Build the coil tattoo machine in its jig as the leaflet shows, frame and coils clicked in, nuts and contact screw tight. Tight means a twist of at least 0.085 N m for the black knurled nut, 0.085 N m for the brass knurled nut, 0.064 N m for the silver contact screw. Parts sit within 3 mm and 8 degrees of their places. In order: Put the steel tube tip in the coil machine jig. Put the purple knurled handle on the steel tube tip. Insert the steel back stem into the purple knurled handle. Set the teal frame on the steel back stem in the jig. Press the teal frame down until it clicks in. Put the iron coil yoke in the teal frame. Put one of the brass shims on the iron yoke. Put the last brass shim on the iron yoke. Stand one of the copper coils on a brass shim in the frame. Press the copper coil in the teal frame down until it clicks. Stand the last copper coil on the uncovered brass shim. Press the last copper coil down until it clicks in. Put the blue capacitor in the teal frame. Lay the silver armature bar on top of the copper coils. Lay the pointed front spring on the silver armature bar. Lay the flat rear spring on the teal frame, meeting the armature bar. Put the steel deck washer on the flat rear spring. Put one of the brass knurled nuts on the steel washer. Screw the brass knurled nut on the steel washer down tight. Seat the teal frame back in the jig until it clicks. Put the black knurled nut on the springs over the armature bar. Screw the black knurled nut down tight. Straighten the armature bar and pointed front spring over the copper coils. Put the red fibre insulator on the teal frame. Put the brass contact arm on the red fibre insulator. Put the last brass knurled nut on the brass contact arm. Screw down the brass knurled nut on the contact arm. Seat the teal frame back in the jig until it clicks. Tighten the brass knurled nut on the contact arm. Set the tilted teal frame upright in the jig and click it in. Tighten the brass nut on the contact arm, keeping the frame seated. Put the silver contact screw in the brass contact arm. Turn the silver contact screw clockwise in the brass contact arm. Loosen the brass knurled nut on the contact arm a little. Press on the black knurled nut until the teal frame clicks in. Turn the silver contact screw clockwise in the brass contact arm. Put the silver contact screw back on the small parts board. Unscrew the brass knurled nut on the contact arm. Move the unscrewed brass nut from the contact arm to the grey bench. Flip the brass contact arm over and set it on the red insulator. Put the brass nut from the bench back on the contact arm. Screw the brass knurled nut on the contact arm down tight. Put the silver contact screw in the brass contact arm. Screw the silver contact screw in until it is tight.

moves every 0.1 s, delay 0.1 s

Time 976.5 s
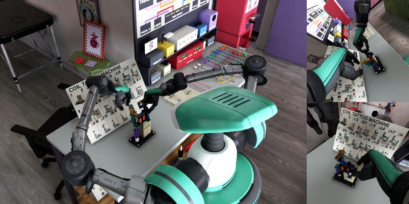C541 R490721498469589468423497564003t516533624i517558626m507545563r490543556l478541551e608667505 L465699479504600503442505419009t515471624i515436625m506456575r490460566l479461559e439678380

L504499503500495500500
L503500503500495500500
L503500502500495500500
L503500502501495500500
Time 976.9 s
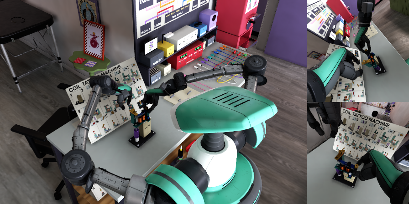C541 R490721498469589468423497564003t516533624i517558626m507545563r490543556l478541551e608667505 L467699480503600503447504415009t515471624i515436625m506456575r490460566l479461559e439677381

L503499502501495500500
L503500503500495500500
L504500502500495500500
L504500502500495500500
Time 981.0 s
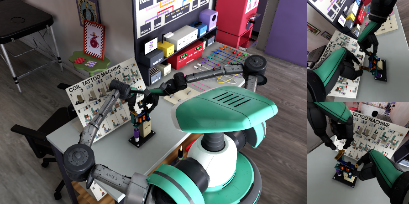C541 R490721498469589468423497564003t517534625i517558626m507545563r490543556l478541551e608667505 L473707487501600504484504401009t515471624i515436625m506456575r490460566l479461559e441673382

L501506499
L501506499
L500506499
L500506499
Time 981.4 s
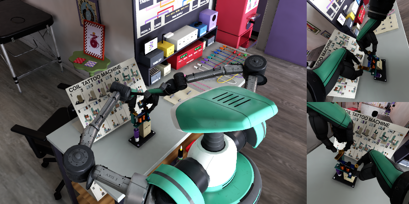C541 R490721498469589468423497564003t517534625i517558626m507545563r490543556l478541551e608667505 L473710487501600504485504401009t515471624i515436625m506456575r490460566l479461559e441674382

L500506499
hold
hold
hold
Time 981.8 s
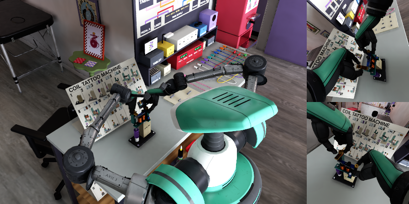C541 R490721498469589468423497564003t517534625i517558626m507545563r490543556l478541551e608667505 L473712487501600503485504401009t515471624i515436625m506456575r490460566l479461559e440675382

Lt500498500i500501500
Lt500495500i500503500
L500499499
Lt500496500i500503500
Lt500496500i500503500
L500499500t500501500i500504500
Lt500498500i500501500
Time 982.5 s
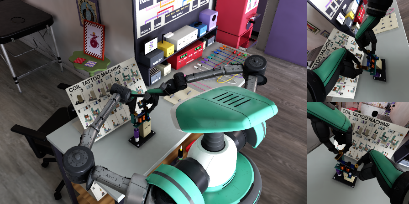C541 R490721498469589468423497564003t517534625i517558626m507545563r490543556l478541551e608667505 L473712487501600503485504401003t515466625i515440625m506456575r490460566l479461559e440675382

Lt501494498i501505498m500500498r500500499l500500499
Lt501490497i501506497m500500497r500500497l501500497
Li501506498m500500497
Lt501490497i501507498m500500497r500500497
Lm500500497r500500497l500500498
Lm500500497l500500498
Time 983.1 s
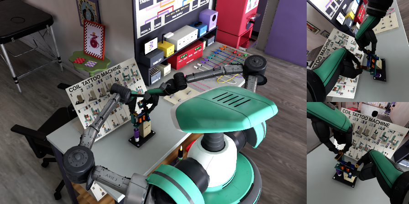C541 R490721498469589468423497564003t517534625i517558626m507545563r490543556l478541551e608667505 L473712487501600503485503401002t515465624i516441625m506456571r490460563l479461557e440675382

Lm500500497r500500497l500500498
Lm500500497r500500497l500499498
hold
Lm500500497r500499498l500499498
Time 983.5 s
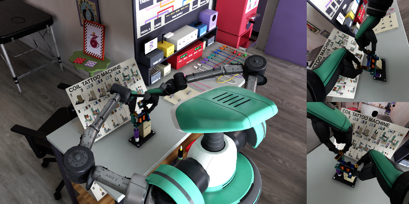C541 R490721498469589468423497564003t517534625i517558626m507545563r490543556l478541551e608667505 L473712487501600503485504401002t515465624i516441625m507456567r490460559l479460553e440675382

hold
Lt501484494i502514495m500499498r500499499l500499499
L500499499t503474489i505524490r499498499
Lt504469486i506528487
Lm500500499l500500499
Lt503470486i505528486r500499499
Lm500500499
hold
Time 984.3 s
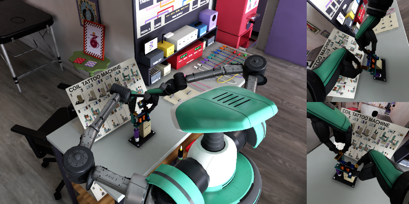C541 R490721498469589468423497564003t517533625i517558626m507545563r490543556l478541551e608667505 L473712487501600504485504401000t514464624i517442625m507455563r490457556l478459551e440675382

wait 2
Lt503485495i501515494
Lt501500500i500501500
Lt500501500i500499500
Lt501501500i501498500
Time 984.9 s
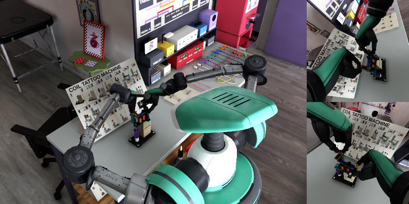C541 R490721498469589468423497564003t517533625i517558626m507545563r490543556l478541551e608667505 L473712487501600504485504401002t513465624i516441625m507455563r490457556l478459551e440675382

Lt500501500i500498500
Lt500502500i500498500
Li500498500
Li500499500
Lt501502500m500501504r500501502l501501502
Lt502502500i499499500m500500506r500502506l501502505
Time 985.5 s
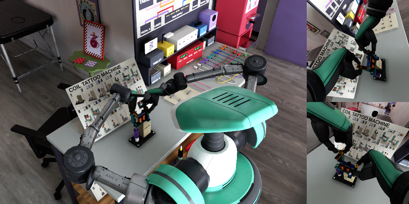C541 R490721498469589468423497564003t517534625i517558626m507545563r490543556l478541551e608667505 L473712487501600503484504401007t512468624i517437625m507455563r490457556l478459551e440675382

Lt502502500m500500506r500501504l500501504
Li499499500m500499504r500503504l500501502
Li499500500m500500502r500502504l500500502
Lm500500502
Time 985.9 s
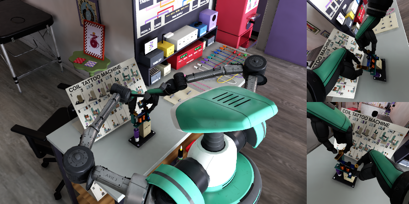C541 R490721498469589468423497564003t517534625i517558626m507545563r490543556l478541551e608667505 L473712487501600503484504401009t514470624i516436625m507455570r490459561l478460555e440675382

Lm499500502
L500500499500501500500r500499502l501500502
L500499499500507500500m500500502
L500499499500512500500e500503502
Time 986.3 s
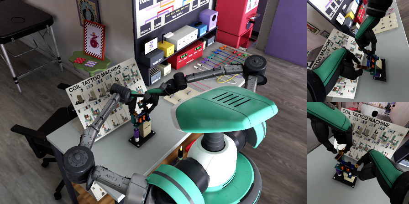C541 R490721498469589468423497564003t517534625i517558626m507545563r490543556l478541551e608667505 L473712486501600503481503402009t514470624i515436625m506455572r490460566l479461558e440676382

L500500500500510500500l500500501
L500500500m500501501
hold
L500499499
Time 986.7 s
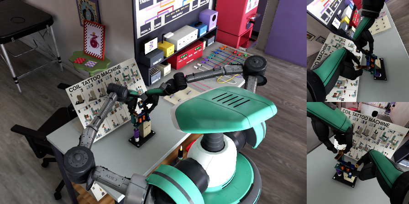C541 R490721498469589468423496564003t517534625i517558626m507545563r490543556l478541551e608667505 L474712487501600503473503404008t514470624i515436625m506456574r490460566l478461559e440676383

hold
Lt500496500i500505500
hold
Li501506500
Lt500497501i500501500
Lt501499500i501504499
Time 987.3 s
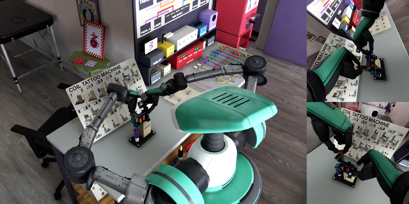C541 R490721498469589468423497564003t517534625i517558626m507545563r490543556l478541551e608667505 L474712487501600503473503404004t515467624i515440626m506456574r490460566l478461559e440676383

Lt501495498i501508497m500500498r500500498l500500499
Lt501493497i501510497m500500497r500500497l501500497
Lm500500497
Lt501492498m500500497r500500497l501499497
Lm500500497r500500497
Li502509497m500500497l500500498
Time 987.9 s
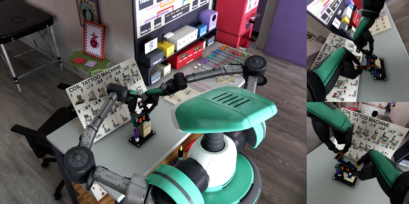C541 R490721498469589468423497564003t517534625i517558626m507545563r490543556l478541551e608667505 L474712487501600503473503404002t515466624i516441626m507456570r490460562l479460556e440676383

Lm500500497r500500497l500500498
hold
Li501509497m500500497r500499497l500499498
hold
Lt500495499i500507498m500500497
Lt500497499i500505499m500499500r500499500
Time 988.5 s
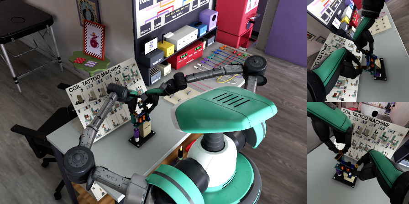C541 R490721498469589467423497564003t517534625i517558626m507545563r490543556l478541551e608667505 L474712487501600503473503404003t515466624i516441626m507456564r490459558l478459552e440676383

Lt501495499i501507498m500500502r500499501l500500501
Lt502490497i502512496
Lt502484494i503518493m499500500r499499500
Lt502483494i503518493m500499498r499499498l500500499
Lt502483494i503519493
Lt502483494m500500498l500499498
Lt503482494i504520492
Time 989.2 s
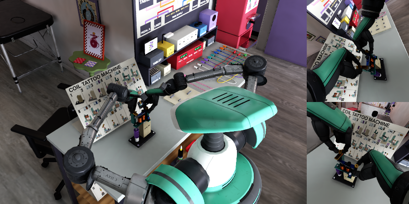C541 R490721498469589468423497564003t517534625i517558626m507545563r490543556l478541551e608667505 L474712487501600503473503404002t514465624i516442626m507455564r490457557l478459552e440676383

Lt503481493i504521491r500499499
hold
Lt503479492i501523490
L501499499500504500500t505474489i502527487
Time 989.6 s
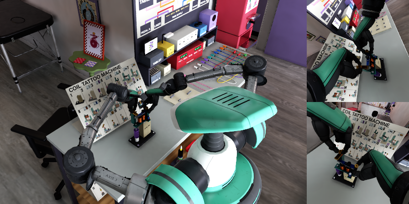C541 R490721498469589467423497564003t517533625i517558626m507545563r490543556l478541551e608667505 L473712487501600503473503404001t514464624i519442626m506455563r490457556l478458551e440676383

L501499500500510500500i502528486m500499499
L501499500500511500500t505472488
Lt506471487i505528486
L500500499i505528486
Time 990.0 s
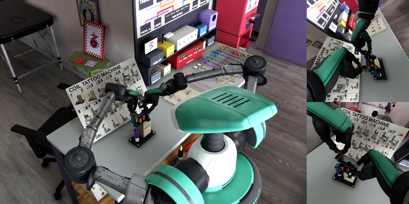C541 R490721498469589468423497564003t517533625i517558626m507545563r490543556l478541551e608667505 L474712487501600503462503407001t515465624i516443625m506455562r490457556l478458551e441678384

Lt505470486i505529485
Lt505469486
L500499499500501500500t505469485i506530484
L500499499500506500500t506468485i506531484
L500500500500511500500i506531483
L500500500500509500500
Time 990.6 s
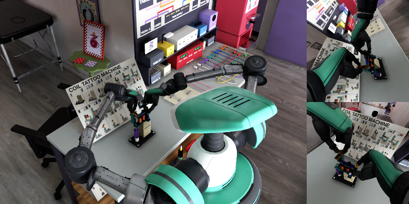C541 R490721498469589468423497564003t517534625i517558626m507545563r490543556l478541551e608667505 L474712487501600503459503409001t515465624i516443625m506455562r490457556l478458551e441679384

L500499499
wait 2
Lt501483494i503517494
Lt500501500i500501500
Li500499500
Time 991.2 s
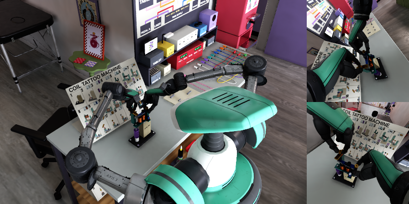C541 R490721498469589468423497564003t517534625i517558626m507545563r490543556l478541551e608667505 L473712487502600503452503412001t517465624i516443625m506455562r490457556l478458551e441680385

Lt500502500i500499499
Lt500502500i500499499
Lt500502500i500498500
Lt499504500i499496500m500501504r500502503l501502502
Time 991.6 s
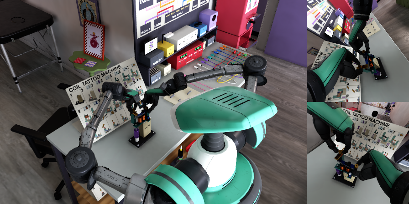C541 R490721498469589468423497564003t517534625i517558626m507545563r490543556l478541551e608667505 L474711487502600503452503412005t516468624i516440625m506455562r490457556l478458551e441680385

Lt499503500m500500505r500501503l500501503
Lm500501504r500502506l501502506
Lt499500500m500501506l500500504
Lm500500504l500500502
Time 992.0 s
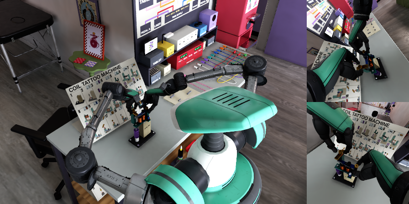C541 R490721498469589468423497564003t517534625i517558626m507545563r490543556l478541551e608667505 L474711487502600503452503412010t516471624i515436625m506455567r490458560l478460554e441680385

Lm500499504r500500502l500500502
Lm500500502r500500502
Lm500500502r500500502
Lm500500502r500500502l501500501
Lt500497500i500503500m500500502r500501502l501501502
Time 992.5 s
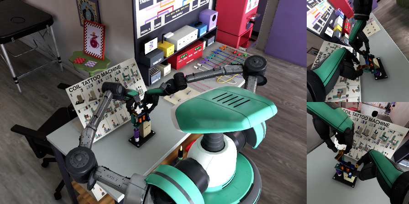C541 R490721498469589468423497564003t517534625i517558626m507545563r490543556l478541551e608667505 L473711487502600503452503412010t515471624i515436625m507456573r490459565l478460558e441680385

L500500500500502500500t500495500i501505500
L500500500500503500500i501505500
Lt500495500i501505500
Lt500501500i500505500
Lt500498499i500502499
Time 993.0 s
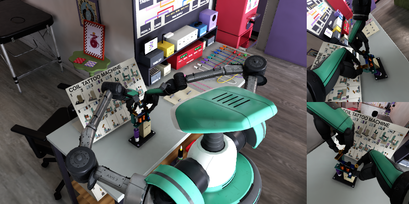C541 R490721498469589468423497564003t517534625i517558626m507545563r490543556l478541551e608667505 L473712487502600503450503414004t515467625i516441626m507456574r490460566l479461560e441680386

Lt501494498i501505498m500501499r500499499l500500499
Lt501489497i501508497m500500497r500500497l501500497
Lt501490497
Lm500500497r500500497l501499497
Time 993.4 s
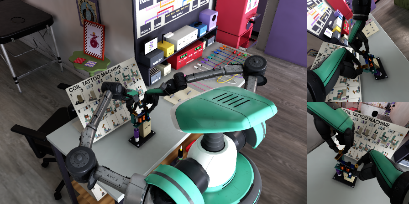C541 R490721498469589468423497564003t517534625i517558626m507545563r490543556l478541551e608667505 L473712487502600503450503414002t515466624i516442625m507456573r490460565l479461559e441680386

Lm500500497r500500497l501500497
Lt500492498m500500497r500500497
Lt501484495i503516494m500500497r500500497l500500498
Lt503473489i505526488m500500497l500499498
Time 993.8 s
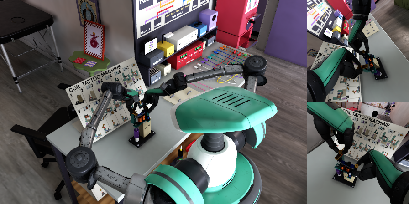C541 R490721498469589468423497564003t517534625i517558626m507545563r490543556l478541551e608667505 L473712487502600503450503414002t515466624i516442625m507456569r490460561l480461555e441680386

Lt504468485i506531484m500500497r500499498
Lt504468485m500500497r500499498l500499498
Lt504468485m500500497r500499498
Li506531483m500499498
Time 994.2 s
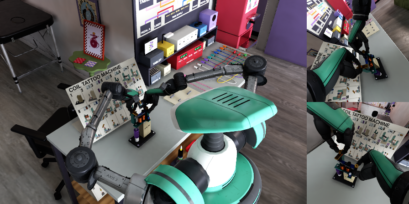C541 R490721498469589468423497564003t517534625i517558626m507545563r490543556l478541551e608667505 L473712487502600503450503414000t515465624i516443625m507456565r490459558l479460552e441680386

Lm500499498r500499498l500499499
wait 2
L500499499500506500500r499498499
L500499499500511500500
L500499499500510500500
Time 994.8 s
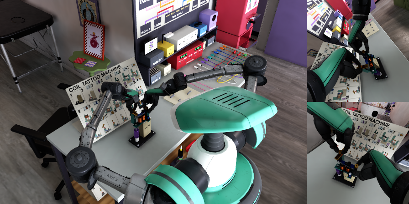C541 R490721498469589468423497564003t517534625i517558626m507545563r490543556l478541551e608667505 L473712487502600503448503415001t515465624i516443625m507455563r490458556l478459551e441681386

L500499499
hold
hold
L500499500500506500500
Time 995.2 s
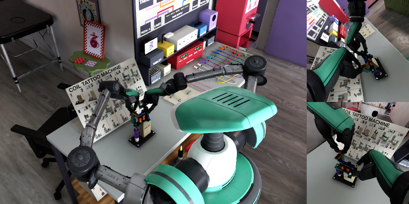C541 R490721498469589467423497564003t517534625i517558626m507545563r490543556l478541551e608667505 L473712487502600502441503420001t516465624i516443625m507455563r490457556l478459551e442682388

L500499500500511500500e503500506
L500500500501510500500
hold
L500499499500501500500
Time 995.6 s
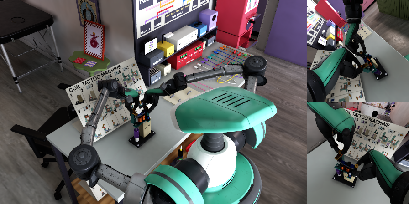C541 R490721498469589468423497564003t517534625i517558626m507545563r490543556l478541551e608667505 L473712487502600503433504426001t518465624i516443625m507455563r490457556l478459551e443682389

hold
Lt500468485
L500499499500503500500
L500499500500509500500
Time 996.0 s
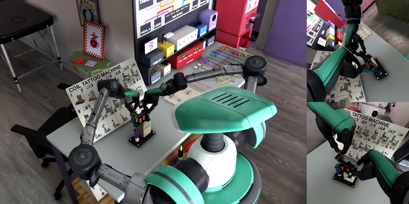C541 R490721498469589468423497564003t517534625i517558626m507545563r490543556l478541551e608667505 L473712487502600503432504427001t518465624i516443625m507455563r490457556l478459551e443682390

L500500500500511500500
hold
L501499499
hold
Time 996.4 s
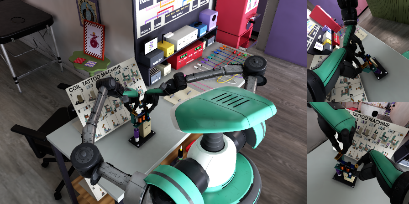C541 R490721498469589468423497564003t517533625i517558626m507545563r490543556l478541551e608667505 L473712487503600502425504434000t515464624i516443625m507455563r490457556l478459551e444683392

hold
Lt501484494i503517493
Lt499500500i500501500
Lt500501500i500499500
Lt500501500i500498500
Lt501501499
Lt501502500i500498500
